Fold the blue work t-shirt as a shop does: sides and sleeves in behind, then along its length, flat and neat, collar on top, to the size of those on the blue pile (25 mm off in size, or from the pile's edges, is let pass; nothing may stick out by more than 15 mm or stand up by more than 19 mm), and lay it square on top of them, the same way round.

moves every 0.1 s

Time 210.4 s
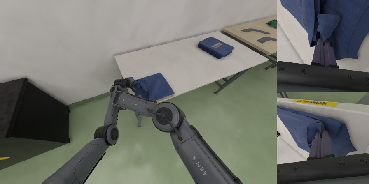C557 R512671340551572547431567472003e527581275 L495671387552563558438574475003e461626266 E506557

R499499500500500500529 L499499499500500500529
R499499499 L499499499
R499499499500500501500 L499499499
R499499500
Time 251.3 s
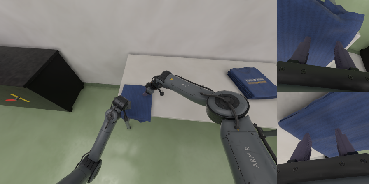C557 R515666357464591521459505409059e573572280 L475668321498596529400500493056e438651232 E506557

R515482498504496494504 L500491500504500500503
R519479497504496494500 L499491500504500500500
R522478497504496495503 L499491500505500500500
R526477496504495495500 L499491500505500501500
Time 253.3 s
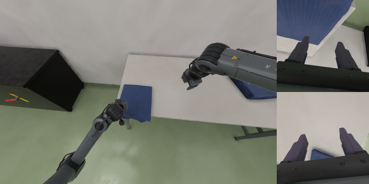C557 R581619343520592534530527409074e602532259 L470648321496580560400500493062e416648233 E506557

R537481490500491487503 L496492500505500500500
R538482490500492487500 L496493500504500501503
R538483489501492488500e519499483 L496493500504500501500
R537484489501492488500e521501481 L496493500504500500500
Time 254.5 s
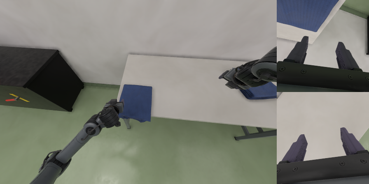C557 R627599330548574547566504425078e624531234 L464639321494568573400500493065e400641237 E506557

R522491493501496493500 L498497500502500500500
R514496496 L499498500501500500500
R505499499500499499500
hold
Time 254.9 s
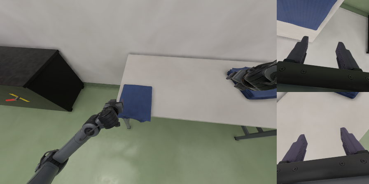C557 R633596328551571549569500428078e628533229 L464639321495567574400500493065e398640237 E506557

hold
hold
L501500501500501501500
L505499503501504502500
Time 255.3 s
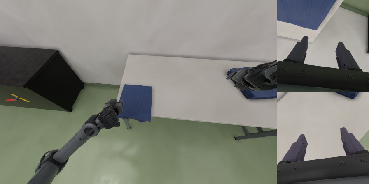C557 R633596328551570549570500428078e628533229 L464639321495567574400500493065e398640237 E506557

L510497506503508503500
L516495509504511504500
L521493512505515506500
L527492513506519508500
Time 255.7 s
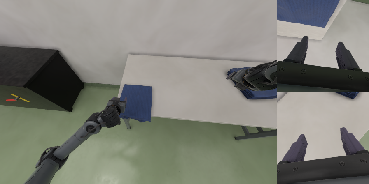C557 R633596328551570549569500428078e628533229 L471637325503562578401493510065e398638242 E506557

L531492513508522510500
L535492513509525511500e494485521
L537492512510529514500e497486519
L540494509511531515500
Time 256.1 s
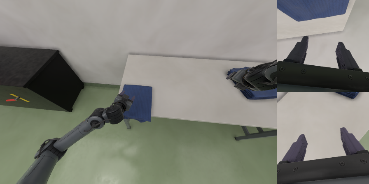C557 R633596328551570549569500428078e628533229 L484634330520555581411476538065e396631251 E506557

L540496507512533517500
L538499504513535519500e496477524
L535502500513536520500e495473525
L530506498513537521500e494470525
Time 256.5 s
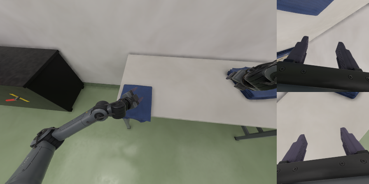C557 R633596328551570549569500428078e628533229 L503633332548550572457442569065e394621262 E506557

L522510496513538521500e493467523
L513512495512538521500e492464521
L503514494511537521500e492462519
L494515494511537521500e492461517
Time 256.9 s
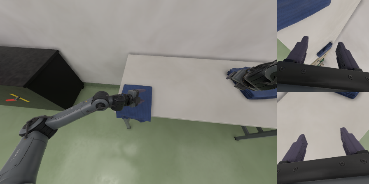C557 R633596328551570549570500428078e628533229 L509638330566557549518425563065e391606271 E506557

L484514495509536519500e492460514
L475510496507534517500e492460511
L467506497505532515500e491459508
L461502497503530513500e491460505
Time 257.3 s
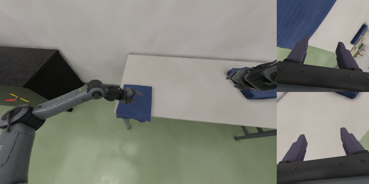C557 R633596328551570549570500428078e628533229 L501642329568569525559428536065e388589276 E506557

L456495497502528510500e491461502
L454489497500525507500e491464498
L453483497499522504500e491465496
L454478497499520502500e492466495
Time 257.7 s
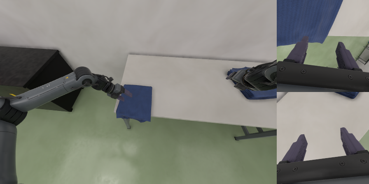C557 R633596328551570549570500428078e628533229 L479638327563577497577437503065e383573276 E506557

L456473497498517499500e492470494
L460470496498514497500e493473492
L463469496498512496500e494474492
L467468496499510494500e495477491
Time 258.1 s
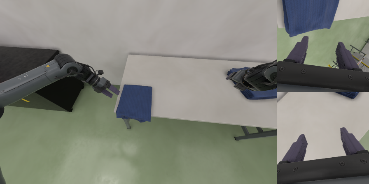C557 R633597328551571549570500428078e628533229 L461625326564575481574434488065e379560272 E506557

L471468496499508493500e494481491
L475470496499507493500e494483492
L479472496500505493500e496486492
L483475497500504493500e496488493
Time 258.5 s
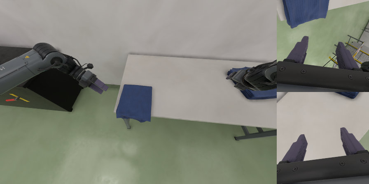C557 R633596328551570549570500428078e628533229 L449612324570567474564426481065e376553268 E506557

L487480498500503494500
L490484498500502496500
L493489498500501497500
L496494499500501498500
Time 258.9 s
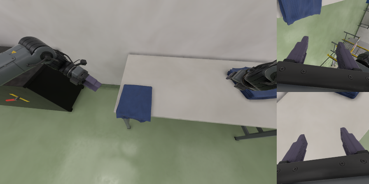C557 R633596328551570549570500428078e628533229 L445604323574562472558421478065e375550266 E506557

hold
hold
hold
hold
B500499501
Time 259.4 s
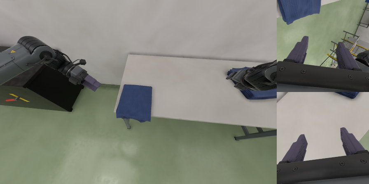C557 R633596328551570549570500428078e628533229 L444604323574562472558421478065e376549266 E506557

B499492506
B498479516
B497465527
B496453535
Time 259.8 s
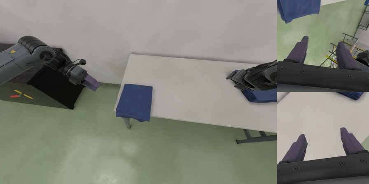C557 R633597328551571549569500428078e628533229 L444604323574562472558421478065e376549266 E506557

B496445540
B496441544
B496441544
B496445541
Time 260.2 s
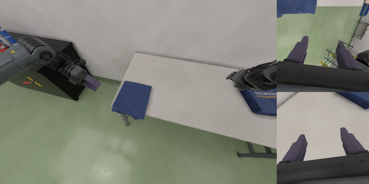C557 R633596328551570549569500428078e628533229 L444604323574561472558421478065e375550266 E506557

B496453536
B497463529
B498476518
B499490508
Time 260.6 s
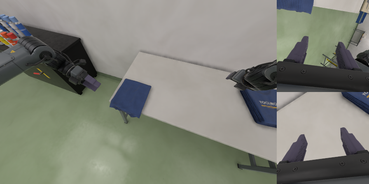C557 R633596328551570549569500428078e627533229 L444604323574561472557421478065e375550266 E506557

hold
hold
hold
hold
